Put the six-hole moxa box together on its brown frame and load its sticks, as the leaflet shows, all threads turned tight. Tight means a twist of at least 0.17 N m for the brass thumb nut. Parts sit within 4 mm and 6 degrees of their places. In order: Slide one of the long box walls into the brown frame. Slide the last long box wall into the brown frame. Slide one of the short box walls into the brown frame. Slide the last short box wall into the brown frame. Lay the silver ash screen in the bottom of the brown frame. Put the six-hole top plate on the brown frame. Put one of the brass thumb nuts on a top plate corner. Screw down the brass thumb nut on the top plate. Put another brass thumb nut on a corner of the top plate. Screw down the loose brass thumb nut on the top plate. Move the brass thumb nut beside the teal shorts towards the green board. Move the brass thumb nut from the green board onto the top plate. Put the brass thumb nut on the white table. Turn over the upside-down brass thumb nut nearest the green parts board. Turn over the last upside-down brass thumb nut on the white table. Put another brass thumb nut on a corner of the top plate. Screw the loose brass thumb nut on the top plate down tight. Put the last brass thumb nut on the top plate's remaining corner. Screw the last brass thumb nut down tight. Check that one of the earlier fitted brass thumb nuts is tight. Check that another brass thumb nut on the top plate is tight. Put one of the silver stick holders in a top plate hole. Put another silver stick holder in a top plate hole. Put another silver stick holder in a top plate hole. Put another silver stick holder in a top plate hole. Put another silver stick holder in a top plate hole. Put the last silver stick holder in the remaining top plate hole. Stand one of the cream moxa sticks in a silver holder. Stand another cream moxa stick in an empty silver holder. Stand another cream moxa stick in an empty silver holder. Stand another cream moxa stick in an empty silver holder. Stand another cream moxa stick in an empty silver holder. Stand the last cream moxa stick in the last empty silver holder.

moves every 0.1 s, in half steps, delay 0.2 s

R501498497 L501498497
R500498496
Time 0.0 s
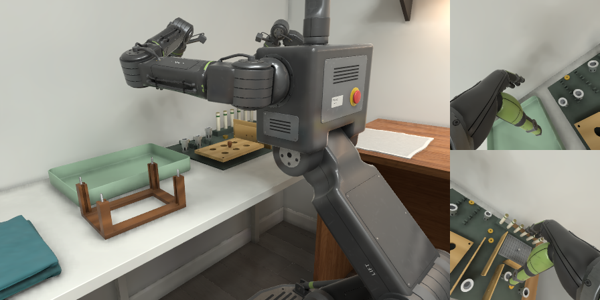C518 R532540607500600500433500574096t515488623i521606624m504606625r487607622l472604602e611534582 L448539560500600500567500426096t515512623i521394624m504394625r487393622l472396602e441515471

R497498495498500501500
R495500489496498502500
R492502484494498505500
R489502478490496507500e508500498
R488502475487496509500e508494498
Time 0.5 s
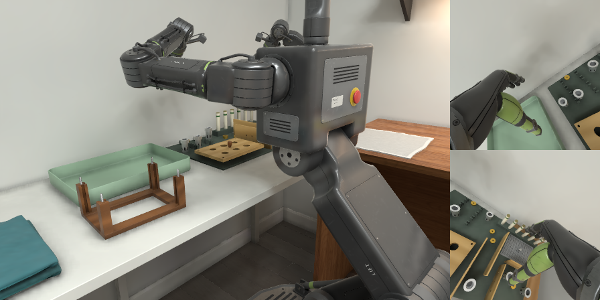C518 R531540606499600498432501574096t515488623i521606624m504606625r487607622l472604602e611534582 L448539560500600500567500426096t515512623i521394624m504394625r487393622l472396602e441515471

R485502469483496511500e508498498
R481504462479494512500e508496498 L498498496
R479504457475494512500e508496498
R479502452471496514500e510498497
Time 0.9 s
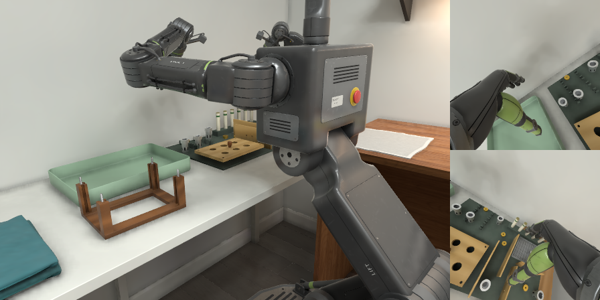C518 R527541600492599486430504571096t515488623i521606624m504606625r487607622l472604602e613534582 L448540560500600500567500426096t515512623i521394624m504394625r487393622l472396602e441515471

R481498447468496516500e512498497
R481494443463498516500e512500497
R481490438458498518500e513498496
R481484438453500518500e513498496
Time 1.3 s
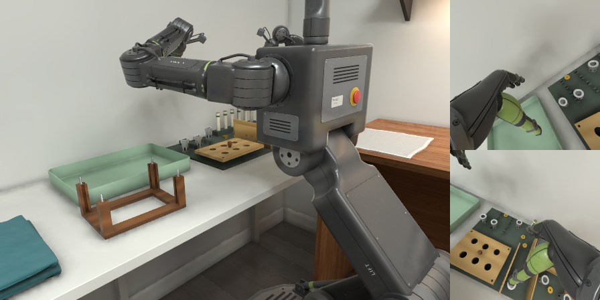C518 R523542588482591464426512567096t515488623i521606624m504606625r487607622l472604602e615533581 L447539560500600500567500426096t515512623i521394624m504394625r487393622l472396602e441515471

R483476437448502517500e513498496
R485468438444504517500e515496495
R487460442439508517500e519496493
R488452448434510515500e519496493
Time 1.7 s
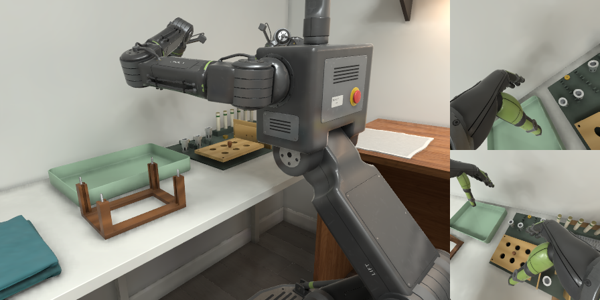C518 R518536572470565430424529559096t515488623i521606624m504606625r487607622l472604602e619532580 L447539560500600500567500426096t515512623i521394624m504394625r487393622l472396602e441515471

R488446457429512515500e519492493
R489440470426516512500e521496492
R492434484420518510500e518496491
R493432499417520507500e520496490
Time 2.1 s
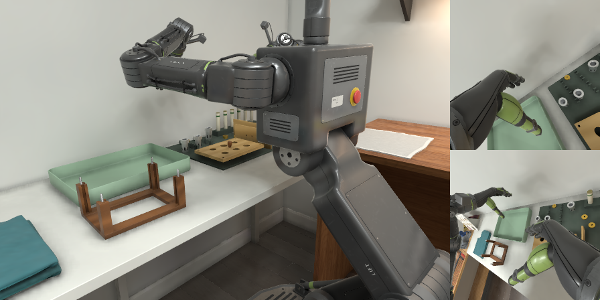C518 R515525563460524412425546547096t515488623i521606624m504606625r487607622l472604602e622531579 L447540560500600500567500426096t515512623i521394624m504394625r487393622l472396602e441515471

R495434516413522505500e520496490
R496440533410522502500e520496490
R497446553407524501500e520496490
R500460569404526500500e523492489
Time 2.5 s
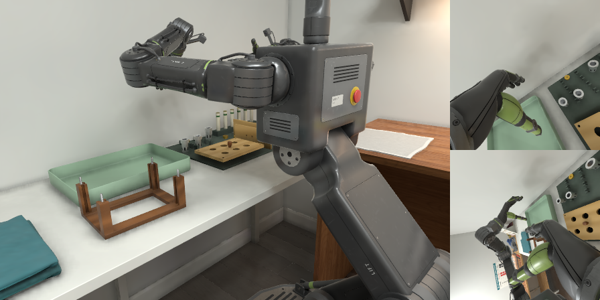C518 R513508565446466422428566521096t515488623i521606624m504606625r487607622l472604602e627530577 L447540560500600500567500426096t515512623i521394624m504394625r487393622l472396602e441515471

R503474583403528497500e521496488
R506488593400530496500e519496489
R508506598395530496500e517496489
R512522601390530494500e516492492
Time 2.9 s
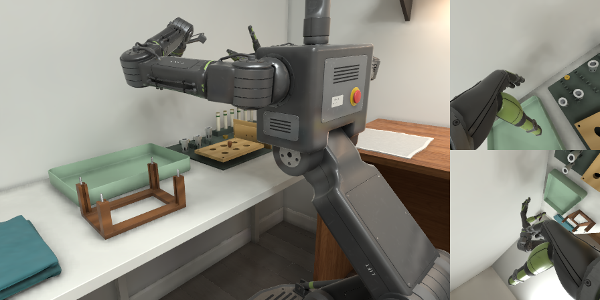C518 R512499584435428476430569484096t515488623i521606624m504606625r487607622l472604602e632529574 L448539560500600500567500426096t515512623i521394624m504394625r487393622l472396602e441515471

R511536599384530495500
R509544587378530497500
R504548563379528499500
R498544537386526500500
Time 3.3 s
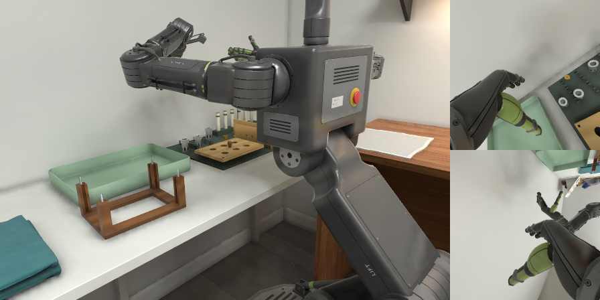C518 R514506609435444551425542450096t515488623i521606624m504606625r487607622l472604602e635528572 L447539560500600500567500426096t515512623i521394624m504394625r487393622l472396602e441516471

R495536512396524502500e482494513
R492530493403522503500
R494524478410522502500
R494520465416522501500
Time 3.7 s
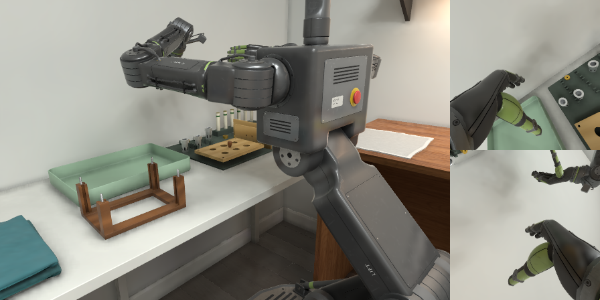C518 R514518618448505585415496448096t515488623i521606624m504606625r487607622l472604602e633527574 L447539560500600500567500426096t515512623i521394624m504394625r487393622l472396602e441515471

R497514457422524500500
R500512451427526500500
R503510447432526498500
R507508445437524495500
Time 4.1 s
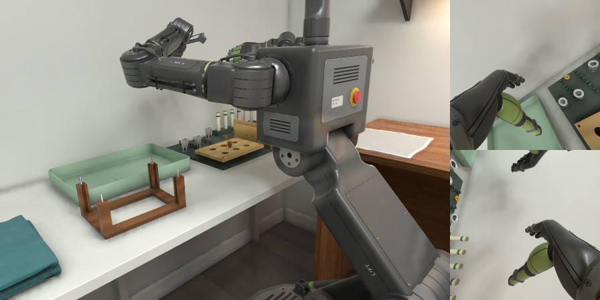C518 R514525611461557572408469474096t515488623i521606624m504606625r487607622l472604602e627526577 L447539560500600500567500426096t515512623i521394624m504394625r487393622l472396602e441515471

R510506444444524494500
R515504444449526492500
R516502446455526491500
R517500449460524491500
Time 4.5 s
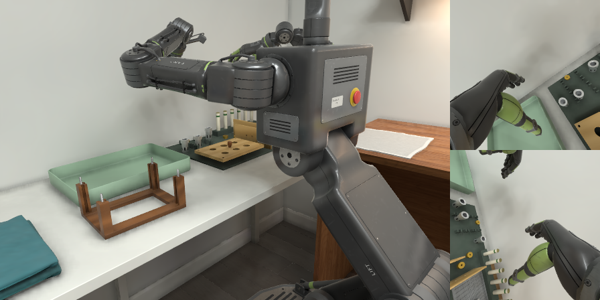C518 R516528598475586544405468507096t515488623i521606624m504606625r487607622l472604602e621524580 L447539560500600500567500426096t515512623i521394624m504394625r487393622l472396602e441515471

R519498453466522490500
R519496457471520490500
R519496462474520488500e479498508
R519496466480518490500
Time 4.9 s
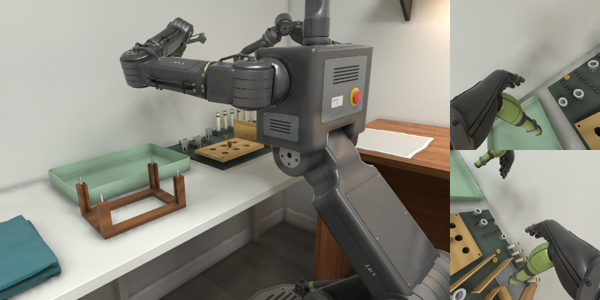C518 R521529587487597520407481531096t515488623i521606624m504606625r487607622l472604602e617521581 L447539560500600500567500426096t515512623i521394624m504394625r487393622l472396602e441515471

R516498470482516491500
R514494475485514492500
R512494479489510492500
R510496484493508495500
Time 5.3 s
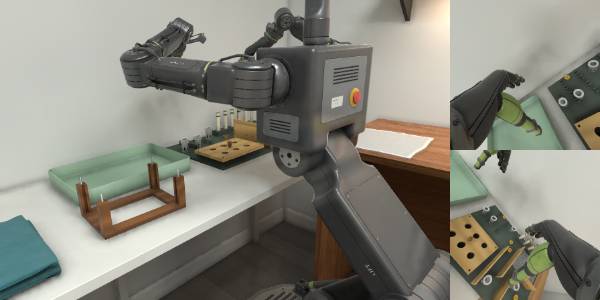C518 R525529580496600506411494545096t515488623i521606624m504606625r487607622l472604602e614520582 L447539560500600500567500426096t515512623i521394624m504394625r487393622l472396602e441516471

R507496488496506495500
R505498491496504497500
R502498495
hold
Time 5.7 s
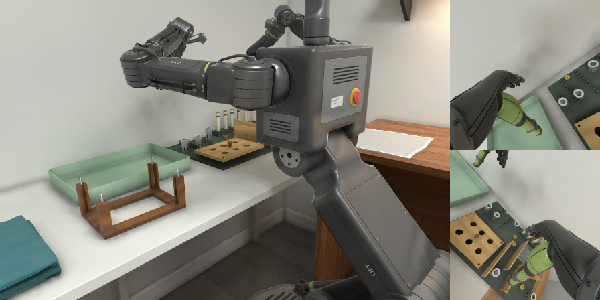C518 R527529577500600500414500550096t515488623i521606624m504606625r487607622l472604602e612519582 L447539560500600500567500426096t515512623i521394624m504394625r487393622l472396602e441516471

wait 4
R500496496
hold
hold
hold
R498494496 L501496497
R498484496e493492504 L501486497e500488500
R500470496e496476502 L501470497e500470500
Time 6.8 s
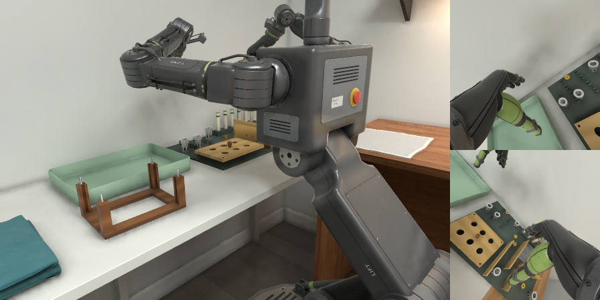C518 R527529576500600500414500551096t515488623i521606624m504606625r487607622l472604602e612519582 L447539560500600500567500426096t515512623i521394624m504394625r487393622l472396602e441516471

R500456496e498460501 L498454496e500458500
R501446497e496454500 L500446496e501454502
R499442498e494452501 L501442497e501450502
R500448496e496454502 L501450497e501454502
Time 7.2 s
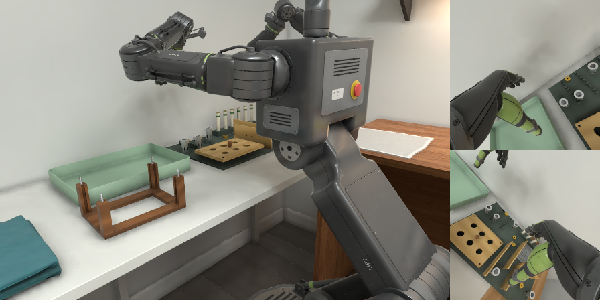C518 R527523576500600500414500551096t515488623i521606624m504606625r487607622l472604602e611514583 L447534560500600500567500426096t515512623i521394624m504394625r487393622l472396602e441510471

R500452496e498454501 L500454496e500456500
R501456497e500456500 L500456496e500458500
R501460497e500458500 L499458498e500460500
R500468496e504462500 L501468497e500464500
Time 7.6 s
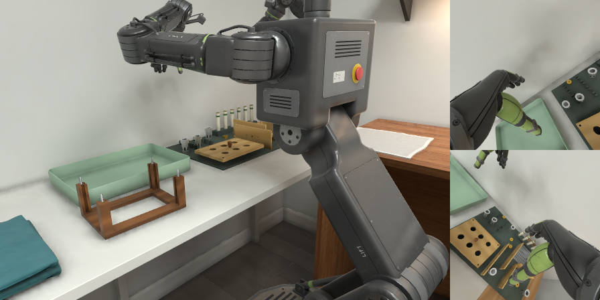C518 R527511576500600500414500551096t515488623i521606624m504606625r487607622l472604602e611503583 L448522560500600500567500426096t515512623i521394624m504394625r487393622l472396602e442499471

R498482496 L501484497
hold
hold
L500494496
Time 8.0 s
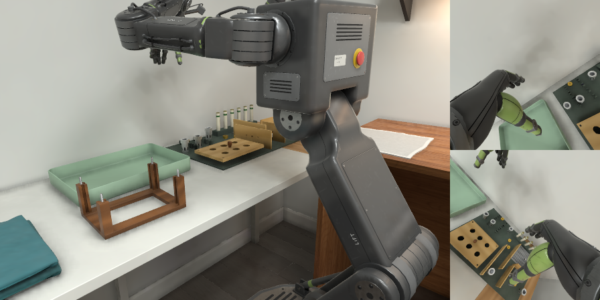C518 R527505576500600500414500551096t515488623i521606624m504606625r487607622l472604602e612495583 L448516560500600500567500426096t515512623i521394624m504394625r487393622l472396602e441492471

hold
hold
B501502505
R501498497 B502506516
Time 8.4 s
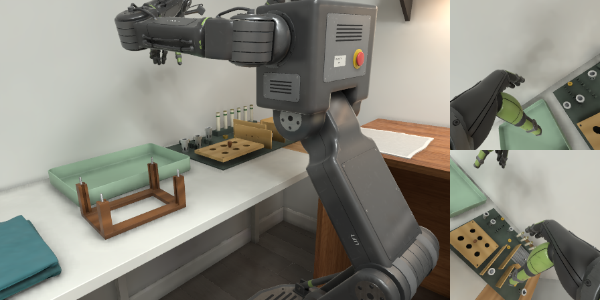C518 R527505576500600500414500551096t515488623i521606624m504606625r487607622l472604602e611496583 L448516560500600500567500426096t515512623i521394624m504394625r487393622l472396602e441492471

B502512530
B503517543
B505521553
B505524562
